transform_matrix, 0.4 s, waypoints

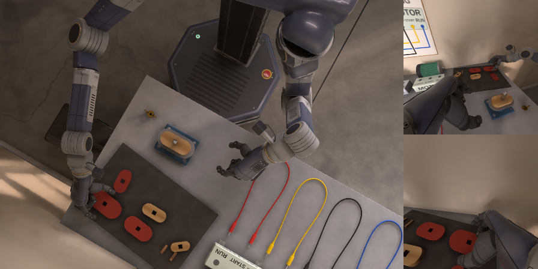R 707 -65 48, 9 59 -80, 99 -13 2, 53, tips 15 0 124, 15 94 126, 6 43 75, -10 40 66, -22 39 60. L 405 193 191, 1 -59 -81, -100 -2 0, 37, tips 15 -11 125, 15 -83 126, 6 -44 74, -10 -40 66, -21 -40 59. Base. Camera 495 170 1440, -9 -5 -99, -49 87 0
right matrix: 0.095 0.991 0.092 0.707 0.796 -0.131 0.591 -0.065 0.598 0.017 -0.801 0.048; gripper: 0.053; thumb: 0.015 0.000 0.124; index: 0.015 0.094 0.126; middle: 0.006 0.043 0.075; ring: -0.010 0.040 0.066; little: -0.022 0.039 0.060
left matrix: 0.011 -1.000 0.010 0.405 -0.806 -0.015 -0.592 0.193 0.592 -0.001 -0.806 0.191; gripper: 0.037; thumb: 0.015 -0.011 0.125; index: 0.015 -0.083 0.126; middle: 0.006 -0.044 0.074; ring: -0.010 -0.040 0.066; little: -0.021 -0.040 0.059
base: 0.000 0.000 0.000

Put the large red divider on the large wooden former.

right matrix: 0.095 0.991 0.092 0.705 0.796 -0.131 0.591 -0.065 0.598 0.016 -0.801 0.030; gripper: 0.042; thumb: 0.015 0.009 0.124; index: 0.015 0.089 0.126; middle: 0.006 0.043 0.074; ring: -0.010 0.040 0.067; little: -0.021 0.039 0.060
left thumb: 0.014 -0.011 0.125; index: 0.016 -0.083 0.126
